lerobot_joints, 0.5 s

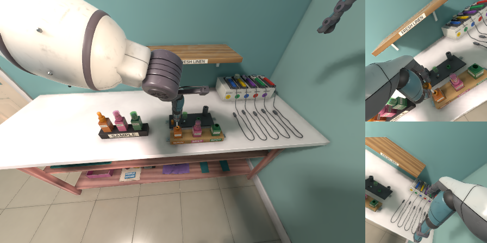R joints 46 108 14 115 102 -77 29, 556 -464 463, 0 0 -100, 100 0 0, 119, tips 21 -14 152, 30 130 154, 6 130 155. L joints 148 30 -116 129 64 -69 101, 611 -21 173, 0 0 -100, -100 8 -1, 18, tips 22 -38 153, 33 -77 155, 9 -77 154. Torso joints 404. Base. Head -5 45. Camera 228 -8 517, 70 -7 -71, -10 -100 0
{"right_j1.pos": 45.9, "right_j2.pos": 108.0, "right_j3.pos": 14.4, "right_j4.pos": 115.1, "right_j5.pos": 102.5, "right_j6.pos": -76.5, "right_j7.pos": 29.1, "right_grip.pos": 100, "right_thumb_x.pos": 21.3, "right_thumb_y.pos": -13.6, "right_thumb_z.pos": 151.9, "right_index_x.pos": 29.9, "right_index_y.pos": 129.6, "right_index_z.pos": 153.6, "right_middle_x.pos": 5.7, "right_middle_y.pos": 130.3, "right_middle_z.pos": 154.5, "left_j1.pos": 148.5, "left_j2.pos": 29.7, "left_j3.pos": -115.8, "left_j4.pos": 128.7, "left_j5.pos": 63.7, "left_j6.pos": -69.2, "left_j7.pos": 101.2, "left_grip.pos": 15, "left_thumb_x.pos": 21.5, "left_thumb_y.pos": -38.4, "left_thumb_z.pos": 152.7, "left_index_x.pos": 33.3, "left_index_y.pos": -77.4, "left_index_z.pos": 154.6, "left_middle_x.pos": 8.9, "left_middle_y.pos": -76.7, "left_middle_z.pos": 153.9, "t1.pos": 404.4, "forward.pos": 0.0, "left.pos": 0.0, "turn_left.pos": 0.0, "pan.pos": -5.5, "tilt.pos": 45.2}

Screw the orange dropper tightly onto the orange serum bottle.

{"right_j1.pos": 46.0, "right_j2.pos": 107.9, "right_j3.pos": 14.3, "right_j4.pos": 115.0, "right_j5.pos": 102.4, "right_j6.pos": -76.6, "right_j7.pos": 29.0, "right_grip.pos": 100, "right_thumb_x.pos": 21.2, "right_thumb_y.pos": -13.5, "right_thumb_z.pos": 151.9, "right_index_x.pos": 30.0, "right_index_y.pos": 129.5, "right_index_z.pos": 153.6, "right_middle_x.pos": 5.7, "right_middle_y.pos": 130.2, "right_middle_z.pos": 154.5, "left_j1.pos": 146.5, "left_j2.pos": 28.7, "left_j3.pos": -116.1, "left_j4.pos": 129.1, "left_j5.pos": 61.1, "left_j6.pos": -72.3, "left_j7.pos": 108.4, "left_grip.pos": 3, "left_thumb_x.pos": 22.2, "left_thumb_y.pos": -46.7, "left_thumb_z.pos": 150.6, "left_index_x.pos": 32.5, "left_index_y.pos": -72.8, "left_index_z.pos": 153.4, "left_middle_x.pos": 8.7, "left_middle_y.pos": -73.0, "left_middle_z.pos": 153.0, "t1.pos": 404.3, "forward.pos": -0.1, "left.pos": 0.0, "turn_left.pos": 0.0, "pan.pos": -5.4, "tilt.pos": 45.2}
